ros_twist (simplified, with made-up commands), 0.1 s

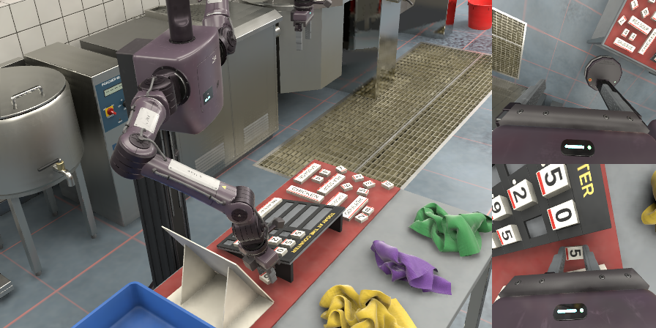R 440 -393 44, 13 25 -96, 89 -47 0, 33. L 311 458 404, 0 0 -100, 0 -100 0, 110. Base. Camera 852 -1497 1145, -32 78 -53, 94 35 -6

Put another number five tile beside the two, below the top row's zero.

right_twist: {linear: {x: -0.075, y: -0.040, z: 0.128}, angular: {x: -0.18, y: -0.24, z: 0.12}}
right_gripper: {position: 0.024}
left_twist: {linear: {x: 0.000, y: 0.000, z: 0.000}, angular: {x: 0.00, y: 0.00, z: 0.00}}
left_gripper: {position: 0.110}
cmd_vel: {linear: {x: 0.000, y: 0.000}, angular: {z: 0.00}}
